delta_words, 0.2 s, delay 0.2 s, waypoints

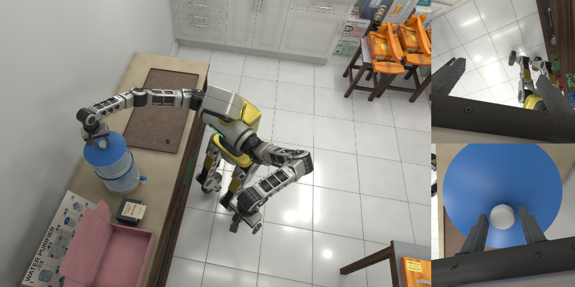R -530 1191 748, 0 100 0, -95 0 -32, 47. L 117 1083 343, 0 100 0, -70 0 72, 110. Base. Camera 1591, 1 85 53, 100 -1 0

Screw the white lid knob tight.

R right 0 ccw 54 L right 0
